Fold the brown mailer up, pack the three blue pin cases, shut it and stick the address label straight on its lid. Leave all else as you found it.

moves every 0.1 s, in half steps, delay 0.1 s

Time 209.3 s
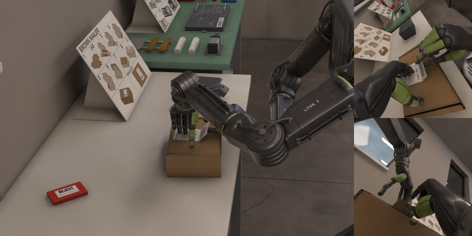C527 R516704633405526516474403504009t515529625i515563625m507544574r490540566l479539559e582700698 L501711625500600492507492401074t515499624i521409625m504410624r488408622l472408608e546672547

R504498499t501498499i500505500
R514498499e499500498 Li499497500
R527498499t501498499e503502500 Li500499500m499496502
R532496498 Li500501500
R538494496 Lm498494502
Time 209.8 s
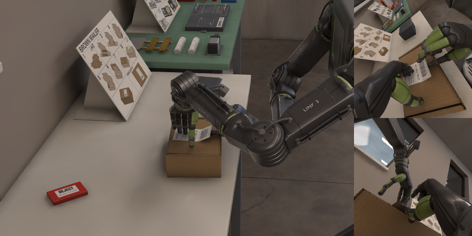C527 R518704632405526516474403504017t516523624i515567625m507544574r490540566l479539559e582700698 L501710625500600492507492401075t515499624i521407625m505410625r488408622l472408608e546672547

R536498500t499502500e526514500
R531500501t499500501e534518501
R528498500e527514499 Lm499495502
R529498498
R529498498 Lm500494502
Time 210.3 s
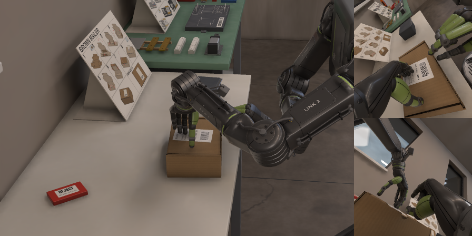C527 R527703632405526516474404505015t515526624i515568625m507544574r490540566l479539559e589703699 L501710625499600492507492401075t515499624i521408625m504409625r488408622l472408608e546672547

R527500499e522510498
R517498502e520510499
R506498501e507504499 Lm499493501
hold
hold
hold
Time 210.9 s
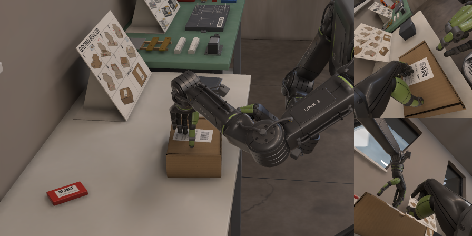C527 R532703631405526516474403504015t515526625i515568625m507544574r490540566l479539559e593705698 L501710625499600492507492401075t515499624i521408625m504409625r488408622l472408608e546672547

hold
Lm500493501
R498500501
Lm500492501
hold
Lm499492501
hold
L503506500
L503490500
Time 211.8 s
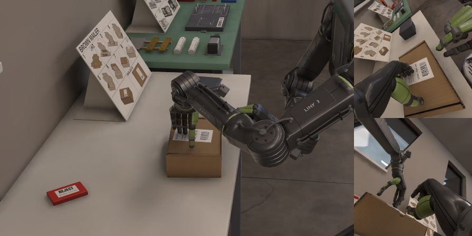C527 R532703631405526516474403504015t515526625i515568625m507544574r490540566l479539559e592705698 L501710625499600492507492401075t515499624i521408625m504408625r488408622l472408608e546672547

L503474500
L501462502m500499500
L514466499497498500500m501505499
L534482498498496501500m501506499
L546496494500494500500
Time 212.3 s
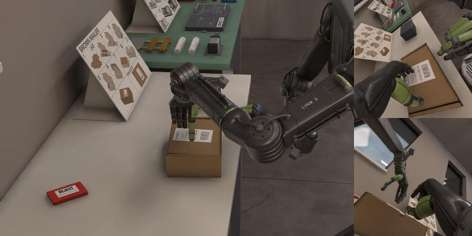C527 R531703631405526516474404505015t515526625i515568625m507544574r490540566l479539559e592705698 L502704625501599490508490401078t515499624i521408625m504403626r488408622l472408608e544669546

R502498499 L548502493500494500500m500502500
L540508496500494500500e513506477
L532522498499496498500
L517526499
L508522501
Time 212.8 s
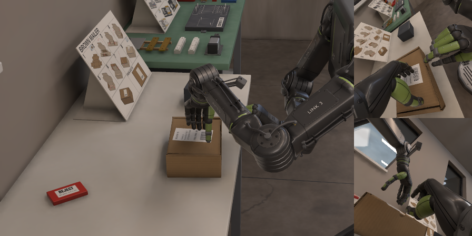C527 R532703631405526516474403504015t515526625i515568625m507544574r490540566l479539559e592705698 L513707623501599490513490401076t515499624i521408625m504408625r488408622l472408608e548672540

L504520502
L501518502
L502514499
L500514497
hold
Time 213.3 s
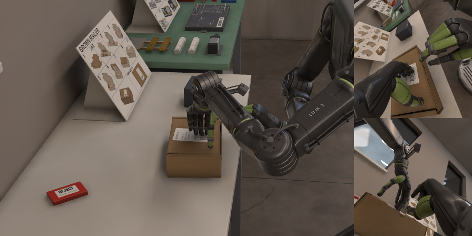C527 R532703631405526516474403505015t515526625i515568625m507544574r490540566l479539559e592705698 L514711624500600491513491401075t515499624i521408625m504409624r488408622l472408608e550674540

Lm499498502
hold
Lm499497502
L502512496
R503492510t500488500i500512500 L502492493t500511499i500489500m499485501r500489500l500493497
R510478525t500478500i500522500 L502456486t500514499i500488500m499477501r500488500l500488494
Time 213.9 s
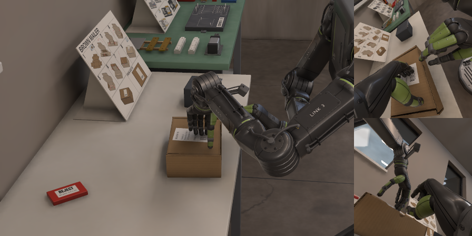C527 R532703631405526516474403505015t515526625i515568625m507544574r490540566l479539559e592705698 L514710623500600491513491401076t515499624i521407625m504409625r488407622l472408608e550674539

R514470537 L504432469m500480499
R517466540 L507438441i500496499m500496499r500495500
R518466539 L508458420m501505500l499496498
R517468535 L507464413
R514470534 L506466411
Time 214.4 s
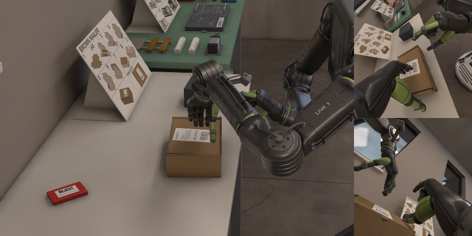C527 R535695641405526516474404504047t515504625i515589625m506544574r490540566l479539559e594702708 L514697609501599490513490401096t515512623i521394624m504392625r488393622l472397603e551668530

R513470536e502482534 L506468414m500501500
R515468539e502480534 L504468415
R515470539 L504468415
R515470539 L506466411
R514468537 L507466413
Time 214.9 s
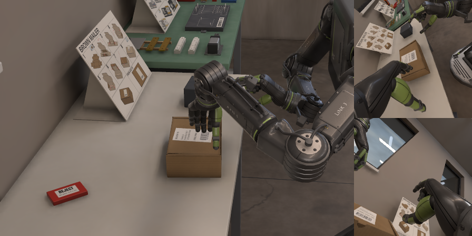C527 R539687651405526516474404504048t515504625i515589625m506544574r490540566l479539559e596698718 L515689584501599490513490401096t515512623i521394624m504394625r488393622l472395602e561662514

R511476527 L505474435498500501500
R506488513 L502488470
hold
hold
L501496502500500500500
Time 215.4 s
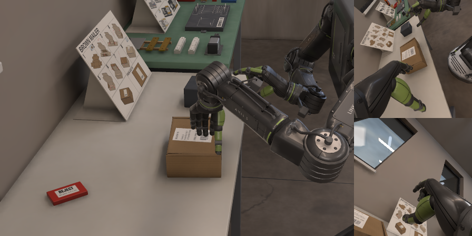C527 R541683655405526516474403504048t515504625i515589625m506544574r490540566l479539559e598694724 L515685573501599489513489401096t515512623i521394624m504394625r488393622l472395602e568657507

R504498502
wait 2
L502498503
R504500502
L502498503
L502498503
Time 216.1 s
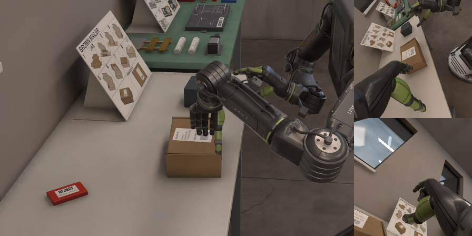C527 R541683655405526516474403504048t515504625i515589625m506544574r490540566l479539559e599695724 L515685573501599490513490401096t515512623i521394624m504394625r488393622l472395602e568657507

hold
hold
hold
hold
hold
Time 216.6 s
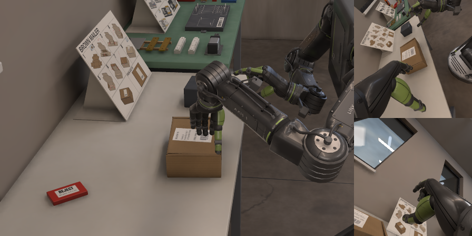C527 R541684655405526516474403504048t515504625i515589625m506544574r490540566l479539559e599695724 L515685573501599490513490401096t515512623i521394624m504394625r488393622l472395602e568657507

hold
hold
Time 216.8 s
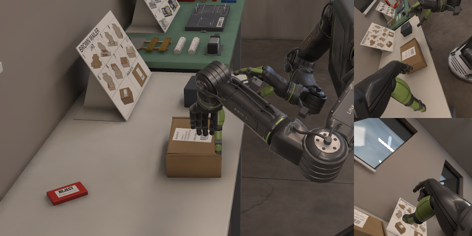C527 R541683655405526516474403504048t515504625i515589625m506544574r490540566l479539559e599695724 L515685573501599490513490401096t515512623i521394624m504394625r488393622l472395602e568657507

hold
hold
hold
hold
hold
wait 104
done
